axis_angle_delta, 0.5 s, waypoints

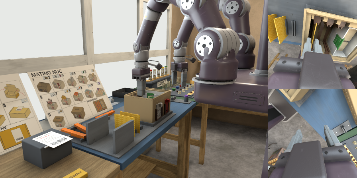R 370 -235 156, 0 0 -100, 90 -43 0, 70. L 437 46 145, 0 0 -100, 8 -100 0, 12. Base. Camera -121 855 379, 58 -78 -21, -80 -60 -1

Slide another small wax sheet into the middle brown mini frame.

right position: 0.0 0.1 0.0
left position: -2.9 13.6 -0.1; rotation: -0.98 0.04 -0.21 0.5; gripper: 4.0
base: 0.0 0.0 0.0
